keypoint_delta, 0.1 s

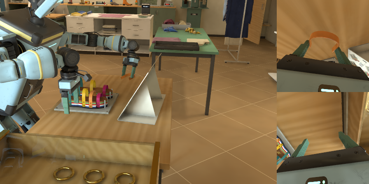R -270 471 1072, 0 100 0, -13 0 -99, 101. L -64 578 1841, -18 92 -35, 66 -15 -74, 86. Base. Camera 636, 1 35 93, 100 -2 0

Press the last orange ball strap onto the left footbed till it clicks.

R500500500 L467495500533502520572518515 B500500500
